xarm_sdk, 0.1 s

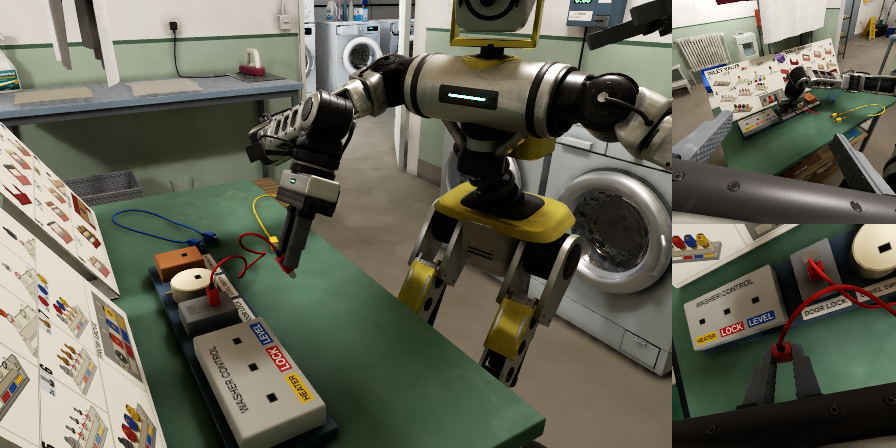R 518 -25 123, 44 4 -90, -33 -92 -21, 19. L 210 257 425, 68 -67 -31, -74 -61 -30, 110. Base. Camera 918 472 461, -64 -64 -41, -70 71 -1
right.set_servo_cartesian([518.3, -25.4, 122.8, -167.1, -23.2, -24.7])
right.set_gripper_position(146)
left.set_servo_cartesian([210.3, 256.9, 425.2, -136.3, -64.5, -91.2])
left.set_gripper_position(850)
base.move(0.0, 0.0, 0.0)

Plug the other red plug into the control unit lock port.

right.set_servo_cartesian([563.2, 12.9, 128.5, -172.9, -36.8, -20.7])
right.set_gripper_position(0)
left.set_servo_cartesian([210.3, 257.0, 425.2, -136.3, -64.5, -91.3])
base.move(-0.2, 0.0, 0.0)
